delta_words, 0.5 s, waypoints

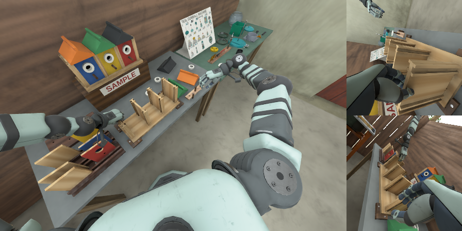R 184 483 501, -34 94 -7, -92 -34 -20, 24, tips 13 21 104, 18 58 106, 3 58 105, -10 58 102. L -284 515 293, -30 90 32, -71 1 -70, 4, tips 14 -34 104, 19 -51 105, 4 -51 105, -9 -32 49. Base. Camera 1446, 0 85 53, 100 0 0

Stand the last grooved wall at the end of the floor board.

R right 0 open 1t500499500i500500500m500500500 L left 1 down 7 near 1 close 4t502478490i499511496m500509496r500500501 B500500500
